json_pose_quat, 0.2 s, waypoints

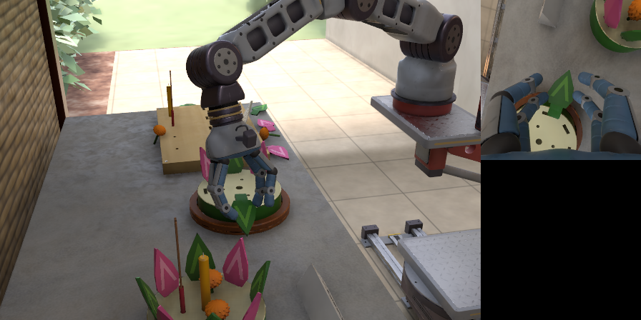R 892 499 909, -15 31 -94, 95 32 -5, 55, tips 18 -36 147, 18 35 147, -18 28 151, -18 -29 148. Base. Camera 1038 1297 1379, -15 -89 -43, -98 18 -2
{"arm": {"position": [0.892, 0.499, 0.909], "rotation": [0.153, -0.579, -0.797, -0.083], "gripper": 0.055, "thumb": [0.018, -0.036, 0.147], "index": [0.018, 0.035, 0.147], "middle": [-0.018, 0.028, 0.151], "ring": [-0.018, -0.029, 0.148]}, "base": [0.000, 0.000, 0.000]}

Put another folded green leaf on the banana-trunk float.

{"arm": {"position": [0.852, 0.497, 0.903], "rotation": [0.215, -0.461, -0.859, -0.061], "index": [0.018, 0.036, 0.147], "middle": [-0.018, 0.021, 0.150], "ring": [-0.018, -0.023, 0.147]}}
